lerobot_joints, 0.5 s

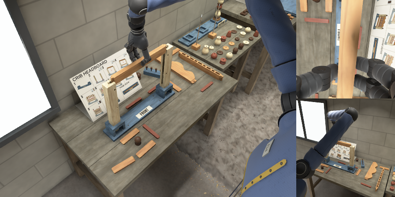R joints 136 36 -136 97 -75 30 160, 791 -360 1112, -1 -9 -100, 94 -35 2, 18, tips 0 -20 175, 15 20 178, -15 20 177. Torso joints 638. Base. Camera 366 513 1889, 27 -62 -74, -91 -40 1
{"j1.pos": 135.5, "j2.pos": 35.8, "j3.pos": -136.2, "j4.pos": 97.0, "j5.pos": -74.9, "j6.pos": 30.1, "j7.pos": 160.3, "grip.pos": 12, "thumb_x.pos": 0.0, "thumb_y.pos": -20.0, "thumb_z.pos": 175.4, "index_x.pos": 15.2, "index_y.pos": 20.1, "index_z.pos": 177.5, "middle_x.pos": -15.2, "middle_y.pos": 20.1, "middle_z.pos": 177.3, "t1.pos": 637.9, "forward.pos": 0.0, "left.pos": 0.0, "turn_left.pos": 0.0}

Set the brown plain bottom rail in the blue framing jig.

{"j1.pos": 128.9, "j2.pos": 38.0, "j3.pos": -134.4, "j4.pos": 99.0, "j5.pos": -72.1, "j6.pos": 23.6, "j7.pos": 163.1, "grip.pos": 2, "thumb_x.pos": 0.0, "thumb_y.pos": 4.3, "thumb_z.pos": 163.7, "index_x.pos": 15.2, "index_y.pos": -0.7, "index_z.pos": 169.5, "middle_x.pos": -15.2, "middle_y.pos": -0.8, "middle_z.pos": 168.4, "t1.pos": 638.1, "forward.pos": 0.0, "left.pos": 0.0, "turn_left.pos": 0.0}
